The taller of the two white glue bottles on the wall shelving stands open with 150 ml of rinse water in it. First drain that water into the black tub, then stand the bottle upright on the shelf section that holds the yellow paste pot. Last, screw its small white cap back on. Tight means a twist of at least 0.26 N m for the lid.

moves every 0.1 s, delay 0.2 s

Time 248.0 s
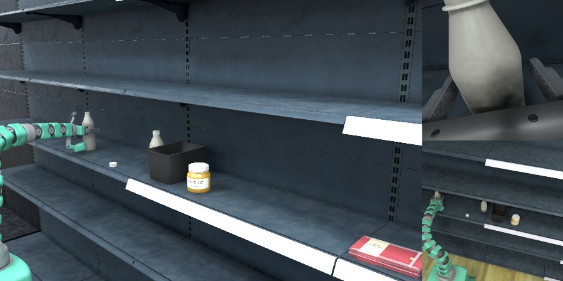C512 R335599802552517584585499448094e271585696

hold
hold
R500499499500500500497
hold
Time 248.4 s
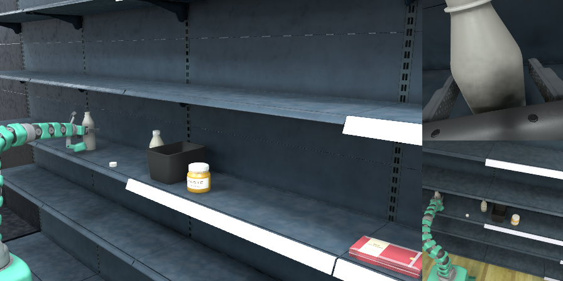C512 R335599802552517584585500448091e271585696

R500499500500500500497
R500499500
R500499499500500500497
hold
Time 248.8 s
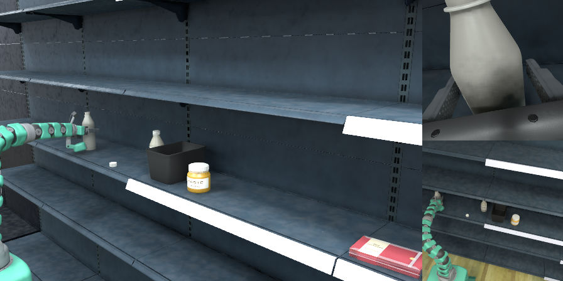C512 R335599802552517584585500448085e271585696

R499499500500500500497
hold
R500498500500500500497
hold
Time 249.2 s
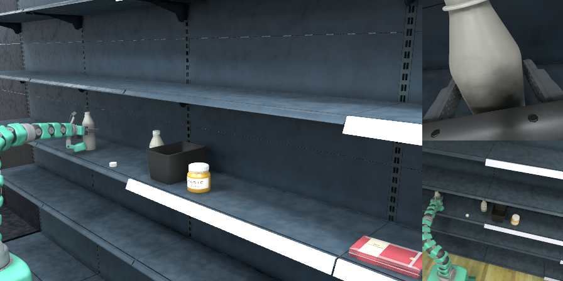C512 R335599802552517584585499448079e271585696

R500499499500500500497
hold
R499499500500500500497
R499498500
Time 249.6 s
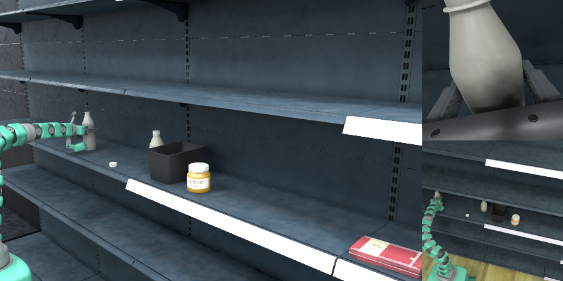C512 R335599802552517584585499448073e271585696

R500498499500500500497
hold
R500499500500500500497
hold
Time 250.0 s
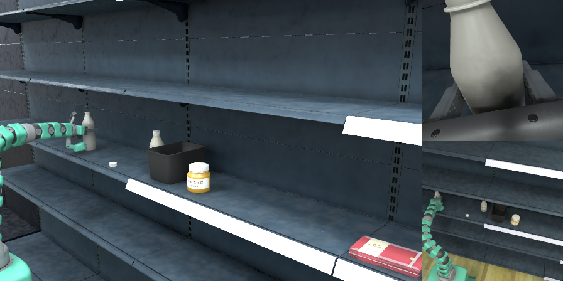C512 R335599802551517584585499448067e271585696

R499499500500500500497
hold
R500499500500500500497
hold
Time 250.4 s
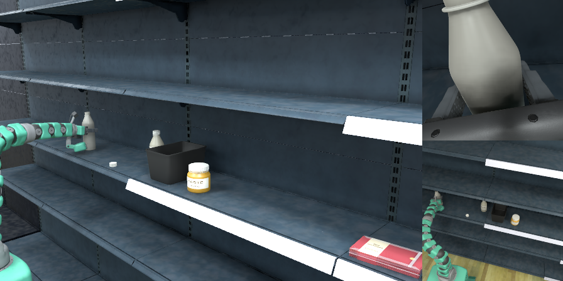C512 R335599802552517584585499448063e271585696

hold
hold
hold
hold
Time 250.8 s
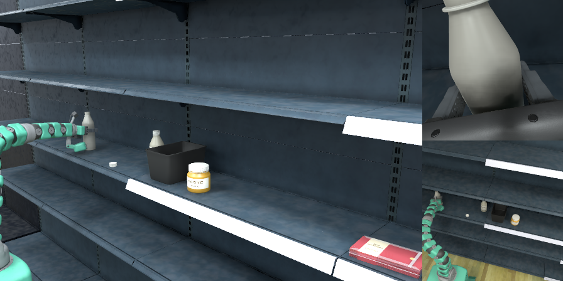C512 R335599802552517584585499448063e271585696

R500499499
hold
hold
hold
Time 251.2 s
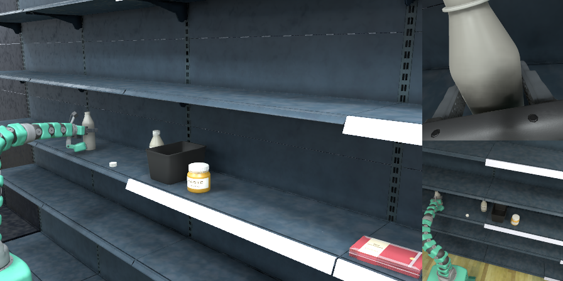C512 R335599802551517584585500448063e271585696

R501493497e502492497
R505486492501501501500
R512480481502503502500
R520479470502504503500
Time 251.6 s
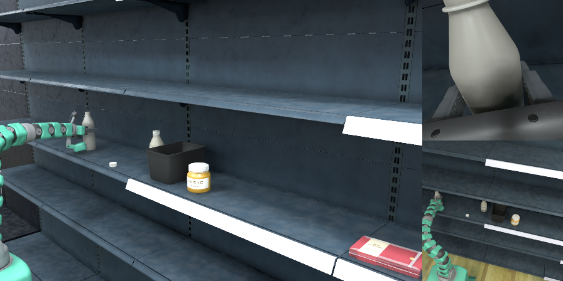C512 R336598801551517584585500448063e272582695

R528482460502506504500
R531486456502507505500
R532488453502507505500
R532488453503507505500
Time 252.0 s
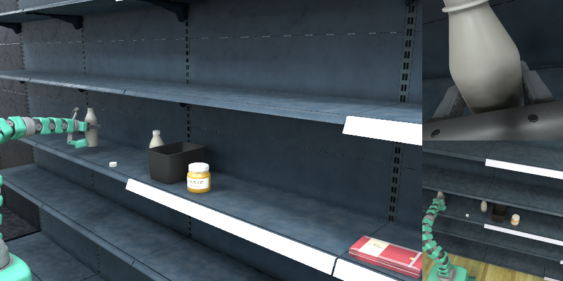C512 R345591788556518581582506443063e275572685

R534489453503508505500
R534488454503508505500
R535488453504508504500
R535488452504508504500
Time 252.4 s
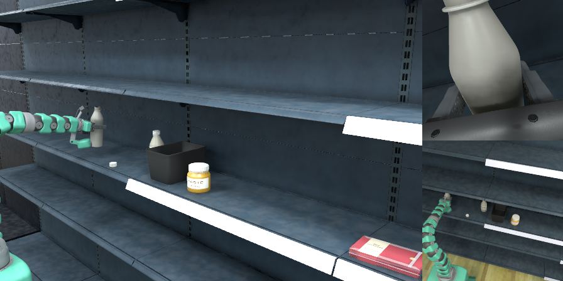C512 R358588770561520577576514436063e282564673

R536488453504508505500
R536487454504508505500
R536488454504508504500
R536488454504508504500
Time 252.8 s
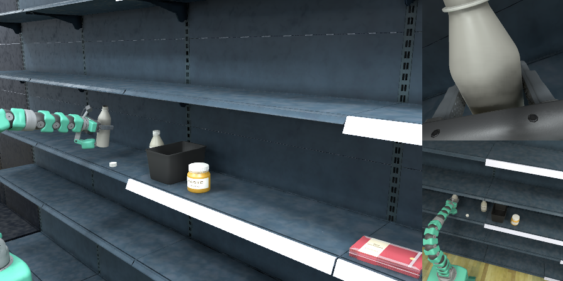C512 R373584751567521572568522430063e289559661

R536489454504508504500
R537489453504508505500
R536489454504508505500
R535489456504508504500
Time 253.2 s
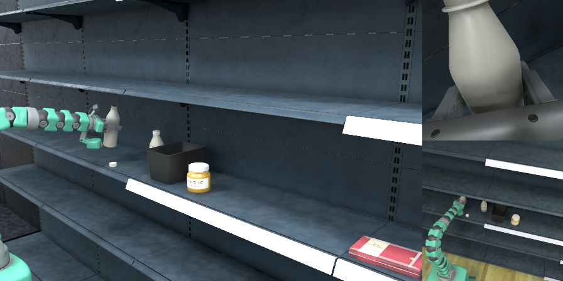C512 R388581733572522566559530425063e297556651

R537489455504508504500
R536489456504507504500
R537491458504507504500
R536492459505508505500
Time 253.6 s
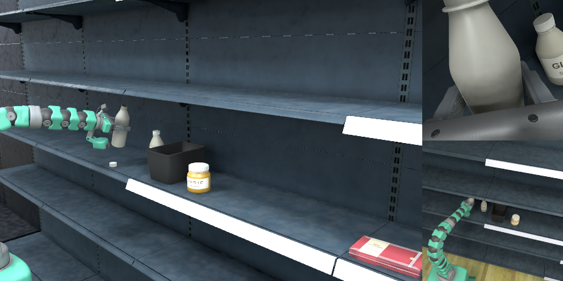C512 R403577714577523559548538421063e304554644

R538492459505509505500
R538491460506508504500e523500491
R541492462506508505500e527501492
R542494464507509505500e529504498
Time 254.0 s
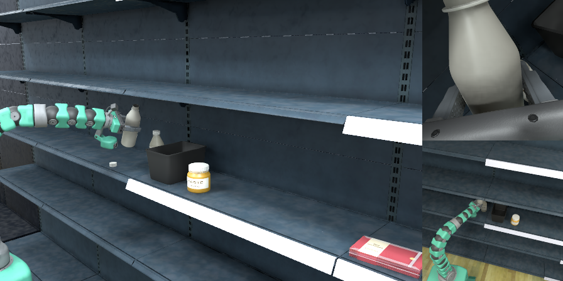C512 R419574697582525552536547419063e312554640

R543494470509510505500e530506504
R543496476511511505500e532509508
R544497483512512505500
R540498491513511504500
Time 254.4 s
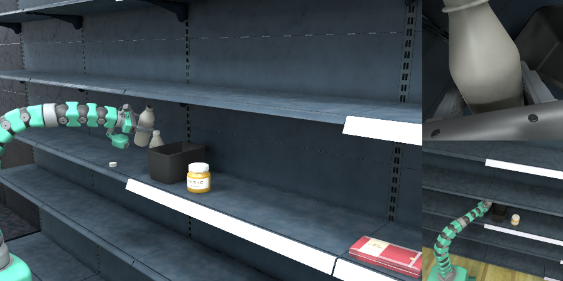C512 R438572683586527543521558421063e326556641

R537500499515510504500
R535503505516510504500
R528504513516509504497
R523506518515508504500
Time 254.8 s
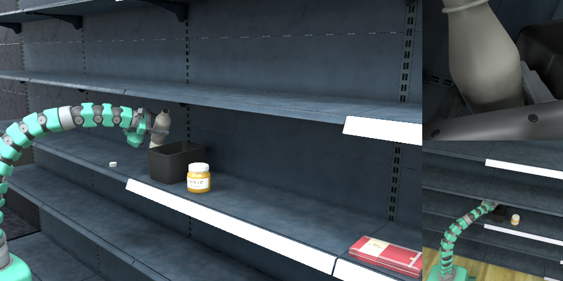C512 R455572680591526533503573432063e340564648

R515505520514506504500
R510505518512504504500
R506503513509502503500
R502498508506501501500
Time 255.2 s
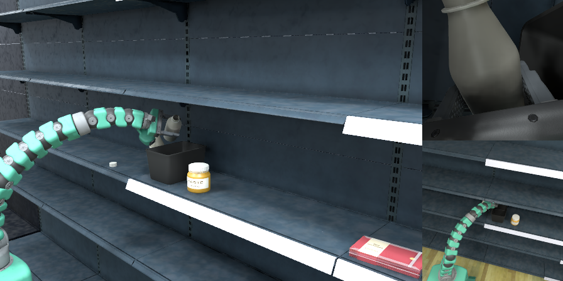C512 R465575687593527526490585449062e350573651

R501498503
hold
R499498500500499500500
hold
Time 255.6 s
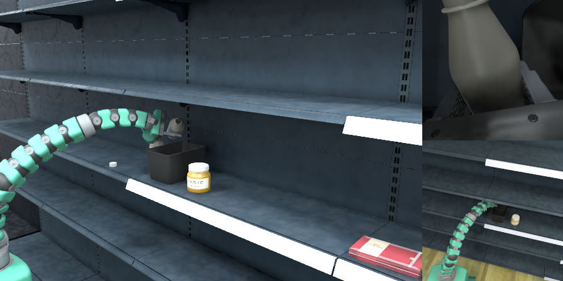C512 R466576690593527526487588455062e352574652

hold
hold
hold
hold
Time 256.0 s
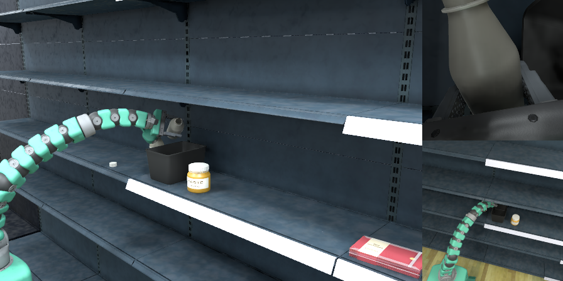C512 R466576690592527527488588455062e352574652

hold
hold
R495498509507500504500
R490497518513499506500
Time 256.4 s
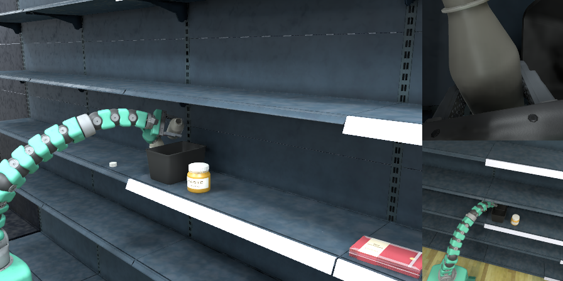C512 R466576690592527527488588455062e352574652

R488495521516497505500
R490494517516496502500
R492495512516497500500
R492493510515497499500
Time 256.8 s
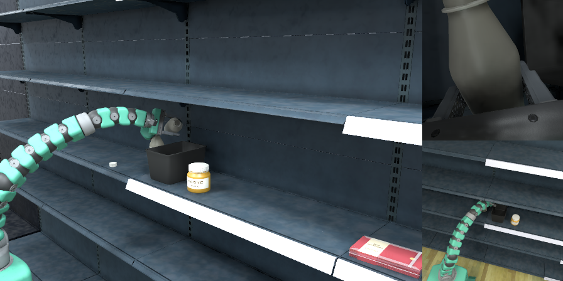C512 R463575697590527535483594471062e349572653

R493495506512498500500
R496497504509499500500
R498501501507499501500
R499500500506500500500
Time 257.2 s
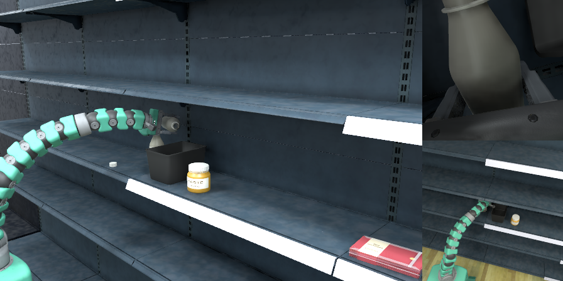C512 R460574701588519543484598489062e346571654

R499500500505500500500
R499501500505500500500
R500502499506500501500
R499501501506500501500
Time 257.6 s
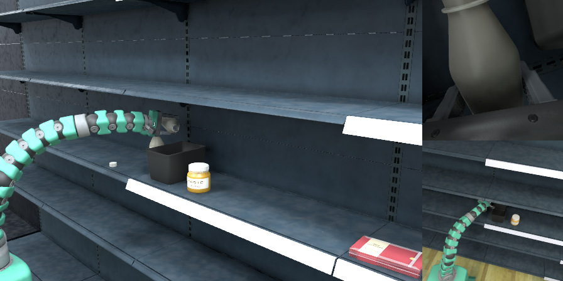C512 R460575702588516545483599498062e345570654

R500500499505501500500
R499501498505501500500
R500502498505501501500
R500502497505501501500
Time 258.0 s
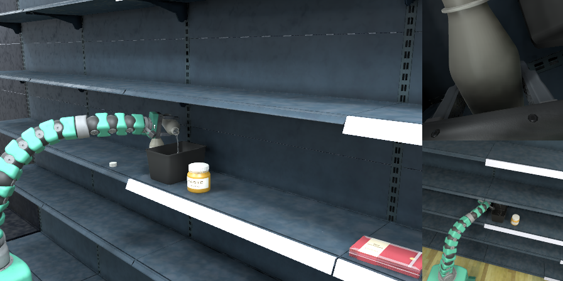C512 R459576702588513546483598506062e345569653

R500500499505501501500
R500500498505501501500e503497492
R501499498505501501500
R501501497505501502500
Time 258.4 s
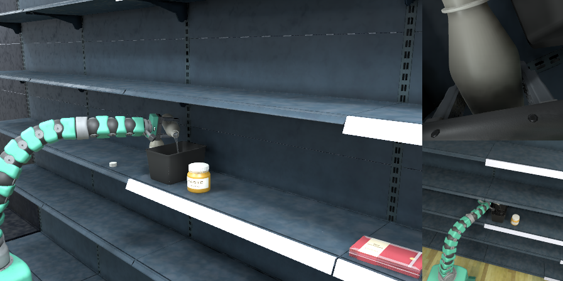C512 R460577701588511546481597514062e346569651

R501499497505501502500
R500498497505501502500
R500498498505501502500
R501497498504500503500
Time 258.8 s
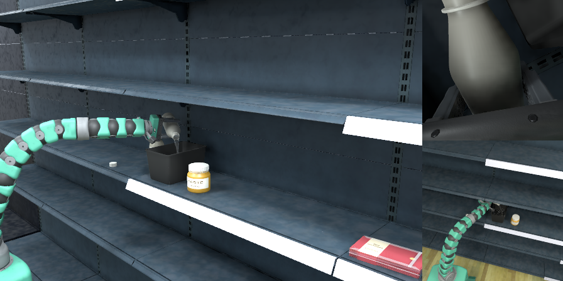C512 R460577700588509546478595522062e347568649

R502497498504500503500
R501498498505500503500
R501496497506500505500
R501496496507499507500
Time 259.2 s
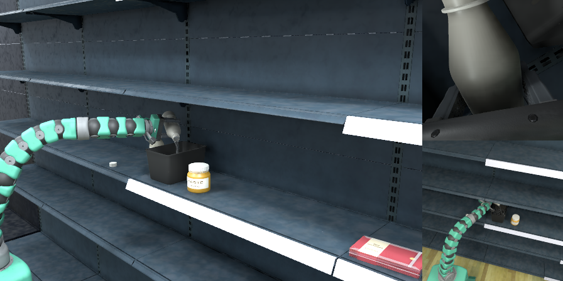C512 R461577700588510546475593528062e347569650

R500498495508496510500
R497500496508494511500
R498500495505496507500
hold
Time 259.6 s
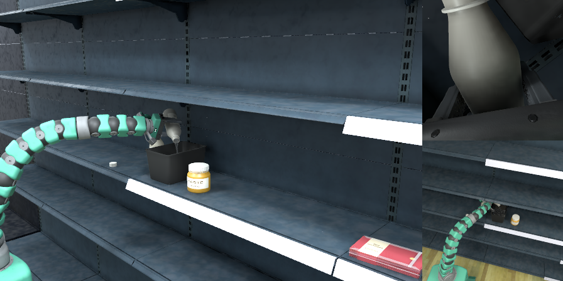C512 R461577698585516550463585536062e348569648

hold
hold
hold
hold
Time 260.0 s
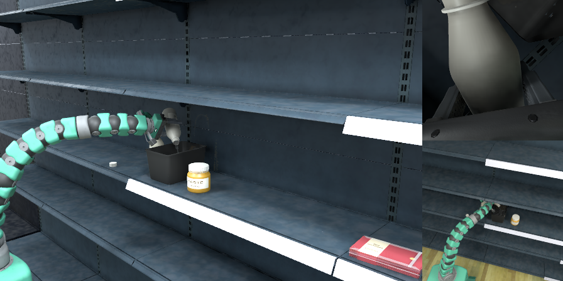C512 R461577698583518553458583538062e349569647

R499498499500500500497
hold
hold
R500499500
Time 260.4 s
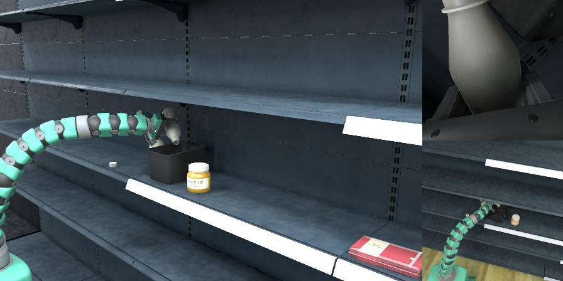C512 R461577698583518553458583538062e349568647

hold
hold
hold
hold
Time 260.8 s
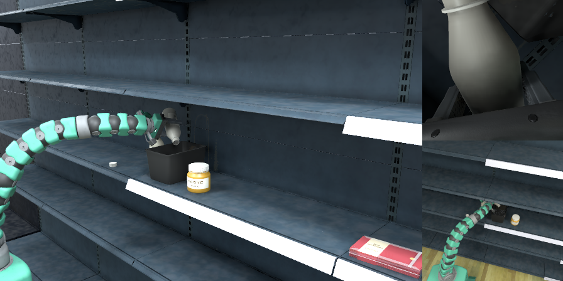C512 R461577698583518553458583538062e349569647

hold
hold
hold
hold
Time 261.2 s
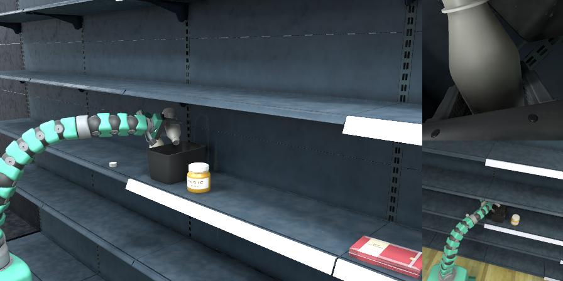C512 R461577698583518553458583538062e349569647

hold
hold
hold
hold
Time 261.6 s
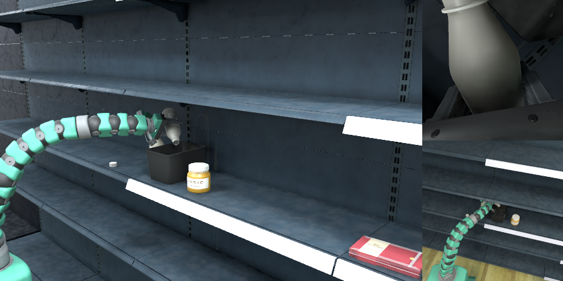C512 R461577698583518553458583538062e349569647

hold
hold
hold
hold
